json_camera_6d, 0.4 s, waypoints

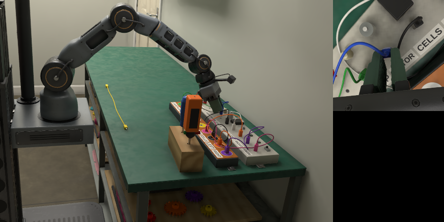R 203 -11 1466, 40 90 18, -33 32 -89, 11. Base. Camera 576, 8 -93 -36
{"arm": {"position": [0.203, -0.011, 1.466], "rotation": [0.857, -0.294, -0.423, -0.330, 0.318, -0.889], "gripper": 0.011}, "base": [0.000, 0.000, 0.000]}

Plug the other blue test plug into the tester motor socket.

{"arm": {"position": [0.202, -0.009, 1.466], "rotation": [0.854, -0.298, -0.427, -0.329, 0.328, -0.886], "gripper": 0.000}, "base": [0.000, 0.000, 0.000]}
